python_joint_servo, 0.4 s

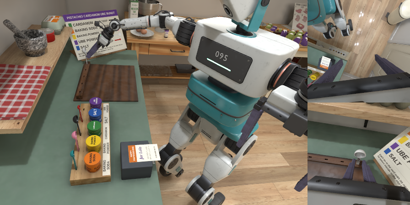R joints 104 121 -113 78 -86 38 -13, 263 -811 94, 54 -34 -77, -53 -85 0, 27. L joints 117 66 -84 116 -65 112 -125, 348 301 331, 0 0 -100, 0 100 0, 128. Torso joints 290. Base. Camera 757 314 684, -56 -56 -62, -76 64 11
right.servo_j([1.812, 2.109, -1.972, 1.367, -1.503, 0.671, -0.232])
right.gripper.move(0.027)
left.servo_j([2.043, 1.152, -1.459, 2.018, -1.137, 1.962, -2.176])
left.gripper.move(0.128)
torso.move(0.290)
base.move(0.000, 0.000, 0.000)

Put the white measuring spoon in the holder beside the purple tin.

right.servo_j([1.861, 2.044, -2.072, 1.282, -1.456, 0.618, -0.266])
right.gripper.move(0.016)
